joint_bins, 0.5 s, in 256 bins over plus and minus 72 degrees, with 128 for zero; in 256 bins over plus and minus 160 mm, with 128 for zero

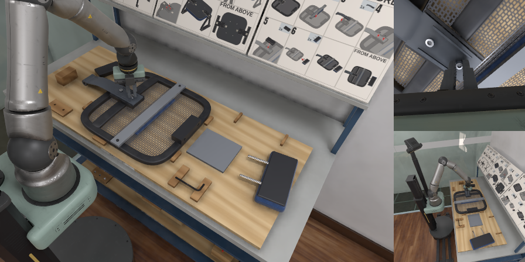R joints -30 27 -25 117 18 40 128, 479 71 827, 0 0 -100, 71 -70 0, 10. Torso joints 431. Base. Camera -154 -607 1628, 58 34 -74, 55 -83 5

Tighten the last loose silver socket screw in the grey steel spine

117 131 114 128 138 130 177 1 128 128 128 128
